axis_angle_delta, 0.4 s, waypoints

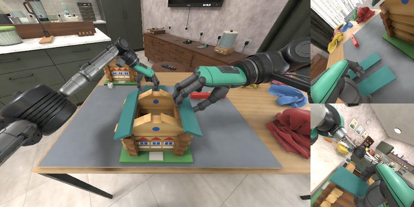R 402 -87 181, 0 49 -87, 0 87 49, 43, tips 15 17 124, 24 75 125, 7 75 125, -10 43 56, -22 42 51. L 655 41 60, -1 1 -100, 0 100 1, 57, tips 15 -11 124, 24 -83 126, 7 -83 125, -10 -40 66, -22 -39 59. Base. Head 0 29. Camera 198 0 377, 73 0 -68, 0 -100 0

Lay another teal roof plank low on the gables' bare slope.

right position: 0.0 0.2 -0.2; rotation: 0.56 0.74 -0.37 0.3; gripper: 2.7; thumb: 0.1 1.5 -0.3; index: -0.1 -0.6 -0.1; middle: 0.0 -0.7 -0.2; ring: 0.0 0.0 0.0; little: 0.1 0.0 0.1
left position: 0.0 0.0 -0.4; rotation: -0.89 0.16 0.42 0.3; gripper: 5.7; index: 0.0 0.0 0.0; middle: 0.0 0.0 0.0; ring: 0.0 0.0 0.0; little: 0.0 0.0 -0.1
base: 0.1 0.0 0.0
head: -0.1 0.1
